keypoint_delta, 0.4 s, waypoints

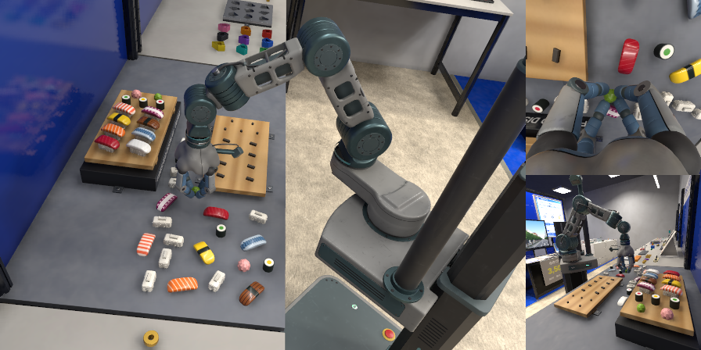R -72 795 797, -1 100 0, -66 -1 -75, 19, tips 0 -23 158, 15 0 157, 0 15 158, -22 0 157. Base. Camera 1660, 9 67 74, 99 -13 0

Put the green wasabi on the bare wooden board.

R561489652495501484505501517t500503499i497500499m500497498r504500498 B500500500
